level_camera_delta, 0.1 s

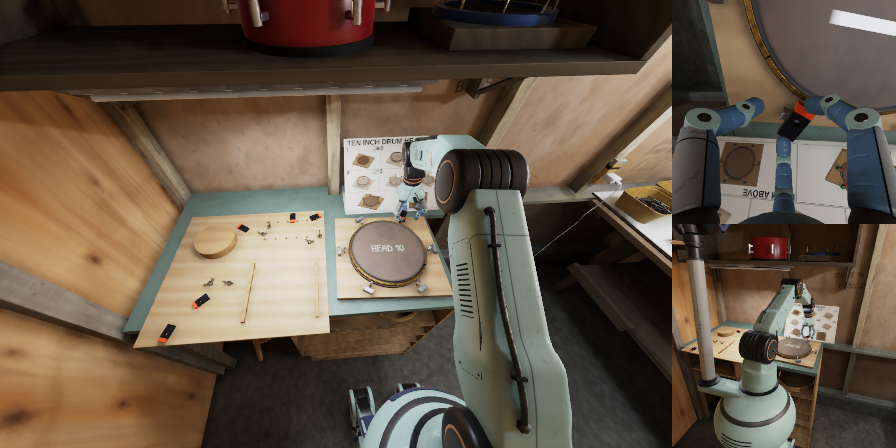R 270 627 575, 12 99 -8, -88 14 46, 49, tips 0 -32 147, 29 16 147, -29 16 147. Base. Head -5 50. Camera 708, 0 77 64, 100 0 0

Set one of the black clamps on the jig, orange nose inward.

R498509500500502499485t500500500i486498496m513499497 B500500500 E500500
